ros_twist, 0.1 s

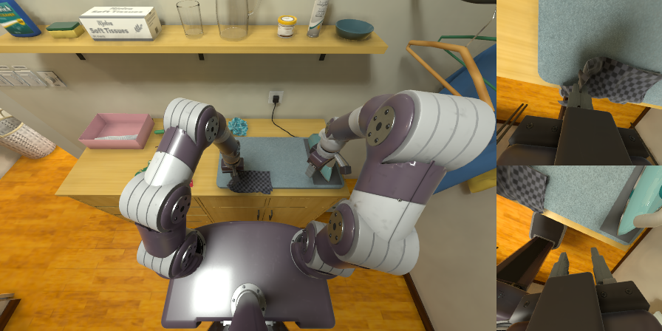R 351 -262 1111, 0 0 -100, 57 -82 0, 44. L 399 66 975, 1 -1 -100, 5 -100 1, 3. Base. Head 0 57. Camera 12 -1 1676, 54 0 -84, 0 -100 0

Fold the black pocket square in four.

right_twist: {linear: {x: 0.000, y: 0.000, z: 0.000}, angular: {x: 0.00, y: 0.00, z: 0.00}}
right_gripper: {position: 0.044}
left_twist: {linear: {x: 0.002, y: -0.088, z: 0.053}, angular: {x: 0.00, y: 0.00, z: 0.00}}
left_gripper: {position: 0.002}
cmd_vel: {linear: {x: 0.000, y: 0.000}, angular: {z: 0.00}}
head: {pan: 0.00, tilt: 0.00}
